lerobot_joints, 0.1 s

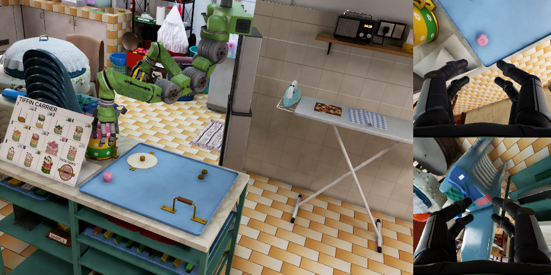R joints 9 13 -14 137 131 132 4, 517 -265 992, 51 -9 -85, -39 86 -33, 35, tips 18 -26 147, 18 25 146, -18 25 146, -18 -26 146. L joints 45 39 30 47 128 140 25, 509 612 1031, 10 6 -99, -55 84 0, 51, tips 18 33 146, 18 -34 147, -18 -33 146, -18 34 146. Torso joints 757. Base. Camera 183 1927 1761, -6 -89 -46, -99 1 11
{"right_j1.pos": 8.7, "right_j2.pos": 12.8, "right_j3.pos": -13.5, "right_j4.pos": 137.0, "right_j5.pos": 131.0, "right_j6.pos": 132.2, "right_j7.pos": 3.9, "right_grip.pos": 28, "right_thumb_x.pos": 18.4, "right_thumb_y.pos": -25.7, "right_thumb_z.pos": 146.8, "right_index_x.pos": 18.4, "right_index_y.pos": 25.4, "right_index_z.pos": 146.4, "right_middle_x.pos": -18.4, "right_middle_y.pos": 25.4, "right_middle_z.pos": 146.4, "right_ring_x.pos": -18.4, "right_ring_y.pos": -25.5, "right_ring_z.pos": 146.4, "left_j1.pos": 44.7, "left_j2.pos": 38.6, "left_j3.pos": 29.9, "left_j4.pos": 47.1, "left_j5.pos": 127.5, "left_j6.pos": 140.1, "left_j7.pos": 25.1, "left_grip.pos": 41, "left_thumb_x.pos": 18.4, "left_thumb_y.pos": 33.4, "left_thumb_z.pos": 146.1, "left_index_x.pos": 18.4, "left_index_y.pos": -34.1, "left_index_z.pos": 147.0, "left_middle_x.pos": -18.4, "left_middle_y.pos": -33.2, "left_middle_z.pos": 146.3, "left_ring_x.pos": -18.4, "left_ring_y.pos": 33.6, "left_ring_z.pos": 146.3, "t1.pos": 757.2, "forward.pos": 0.0, "left.pos": 0.0, "turn_left.pos": 0.0}

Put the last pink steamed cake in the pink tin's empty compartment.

{"right_j1.pos": 8.7, "right_j2.pos": 12.8, "right_j3.pos": -13.5, "right_j4.pos": 137.0, "right_j5.pos": 131.0, "right_j6.pos": 132.2, "right_j7.pos": 3.8, "right_grip.pos": 28, "right_thumb_x.pos": 18.4, "right_thumb_y.pos": -25.9, "right_thumb_z.pos": 146.8, "right_index_x.pos": 18.4, "right_index_y.pos": 25.8, "right_index_z.pos": 146.4, "right_middle_x.pos": -18.4, "right_middle_y.pos": 25.8, "right_middle_z.pos": 146.4, "right_ring_x.pos": -18.4, "right_ring_y.pos": -25.9, "right_ring_z.pos": 146.5, "left_j1.pos": 44.7, "left_j2.pos": 37.3, "left_j3.pos": 23.5, "left_j4.pos": 50.2, "left_j5.pos": 133.7, "left_j6.pos": 131.3, "left_j7.pos": 31.1, "left_grip.pos": 41, "left_thumb_x.pos": 18.4, "left_thumb_y.pos": 33.5, "left_thumb_z.pos": 146.1, "left_index_x.pos": 18.4, "left_index_y.pos": -34.0, "left_index_z.pos": 147.0, "left_middle_x.pos": -18.4, "left_middle_y.pos": -33.5, "left_middle_z.pos": 146.3, "left_ring_x.pos": -18.4, "left_ring_y.pos": 33.9, "left_ring_z.pos": 146.3, "t1.pos": 757.2, "forward.pos": 0.0, "left.pos": 0.1, "turn_left.pos": 0.0}
